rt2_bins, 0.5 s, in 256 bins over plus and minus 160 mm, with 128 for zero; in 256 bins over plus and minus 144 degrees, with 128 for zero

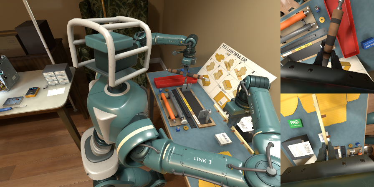R 445 -238 157, 0 0 -100, -98 21 -1, 7. L 503 180 145, 0 0 -100, 75 66 0, 23. Base. Camera -46 -460 679, 26 71 -66, 93 -37 -3

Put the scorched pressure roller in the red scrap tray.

0 128 128 128 128 128 128 254 135 199 109 128 128 158 220 128 128 128
